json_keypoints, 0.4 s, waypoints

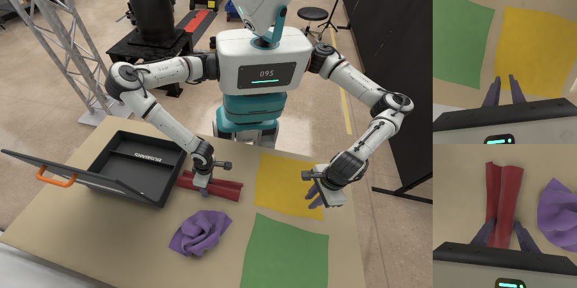R 388 -250 16, 0 0 -100, 93 -37 0, 59. L 512 132 70, 0 0 -100, -100 2 0, 25. Base. Camera 746 -230 780, -61 4 -79, 10 99 -2
{"right": {"points": [388.7, -250.6, 136.2, 351.6, -235.8, 16.3, 425.4, -265.2, 16.2]}, "left": {"points": [512.4, 131.9, 190.3, 490.1, 132.4, 70.3, 534.9, 131.6, 70.4]}, "base": [0.0, 0.0, 0.000]}

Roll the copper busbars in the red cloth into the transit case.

{"right": {"points": [388.5, -250.7, 136.4, 354.4, -236.9, 16.4, 422.7, -264.1, 16.3]}, "left": {"points": [512.4, 131.9, 190.3, 489.9, 132.4, 70.3, 535.1, 131.6, 70.4]}}
